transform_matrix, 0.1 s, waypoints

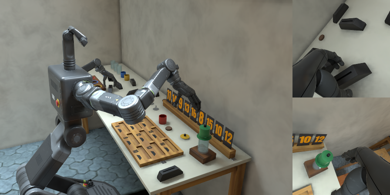R 425 -503 291, 1 0 -100, 57 -82 0, 96, tips 15 -12 123, 21 106 124, 4 106 125, -13 107 122, -28 104 102. L 490 561 54, 0 0 -100, -88 47 0, 60, tips 15 -9 124, 24 -84 126, 6 -84 125, -10 -40 66, -21 -39 60. Base. Camera -371 -1390 850, 49 78 -40, 84 -54 -1
right matrix: 0.823 0.568 0.007 0.425 0.568 -0.823 0.005 -0.503 0.008 0.000 -1.000 0.291; gripper: 0.096; thumb: 0.015 -0.012 0.123; index: 0.021 0.106 0.124; middle: 0.004 0.106 0.125; ring: -0.013 0.107 0.122; little: -0.028 0.104 0.102
left matrix: -0.468 -0.883 -0.003 0.490 -0.884 0.468 0.001 0.561 0.001 0.003 -1.000 0.054; gripper: 0.060; thumb: 0.015 -0.009 0.124; index: 0.024 -0.084 0.126; middle: 0.006 -0.084 0.125; ring: -0.010 -0.040 0.066; little: -0.021 -0.039 0.060
base: 0.000 0.000 0.000

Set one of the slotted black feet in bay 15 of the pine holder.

right matrix: 0.820 0.572 0.009 0.424 0.572 -0.820 0.001 -0.504 0.008 0.004 -1.000 0.291
left matrix: -0.460 -0.888 -0.002 0.490 -0.888 0.460 0.002 0.561 -0.001 0.003 -1.000 0.032; ring: -0.009 -0.040 0.066
